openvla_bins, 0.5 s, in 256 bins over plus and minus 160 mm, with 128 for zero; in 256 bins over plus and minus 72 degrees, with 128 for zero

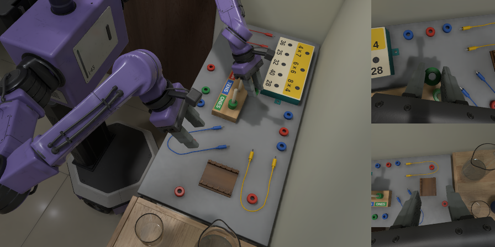R 20 22 717, 53 57 63, -27 82 -51, 48. L 236 -114 1051, 38 75 54, -67 63 -40, 31. Camera 974, 1 -53 -85

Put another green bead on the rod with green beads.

128 128 128 128 128 128 129 93 121 125 128 128 128 0
